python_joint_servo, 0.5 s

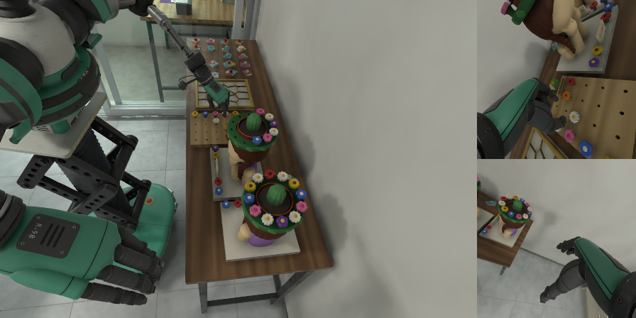R joints 2 71 47 114 79 -103 10, 367 -461 454, 0 0 -100, 100 0 0, 96, tips 15 -12 123, 21 106 124, 4 106 125, -13 107 122, -28 104 102. L joints 56 76 -81 117 42 -39 27, 445 269 106, 9 15 -98, -86 50 0, 22, tips 15 -21 124, 15 -73 125, 7 -43 74, -10 -40 66, -21 -39 60. Torso joints 315. Base. Camera 510 -557 814, 4 63 -77, 99 6 10
right.servo_j([0.042, 1.243, 0.818, 1.990, 1.386, -1.790, 0.177])
right.gripper.move(0.096)
right.move_thumb(0.015, -0.012, 0.123)
right.move_index(0.021, 0.106, 0.124)
right.move_middle(0.004, 0.106, 0.125)
right.move_ring(-0.013, 0.107, 0.122)
right.move_little(-0.028, 0.104, 0.102)
left.servo_j([0.979, 1.329, -1.413, 2.048, 0.736, -0.674, 0.469])
left.gripper.move(0.022)
left.move_thumb(0.015, -0.021, 0.124)
left.move_index(0.015, -0.073, 0.125)
left.move_middle(0.007, -0.043, 0.074)
left.move_ring(-0.010, -0.040, 0.066)
left.move_little(-0.021, -0.039, 0.060)
torso.move(0.315)
base.move(0.000, 0.000, 0.000)

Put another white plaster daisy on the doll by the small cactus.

left.servo_j([0.917, 1.339, -1.446, 2.006, 0.683, -0.561, 0.426])
left.move_thumb(0.015, -0.022, 0.124)
left.move_index(0.015, -0.072, 0.125)
left.move_middle(0.007, -0.044, 0.074)
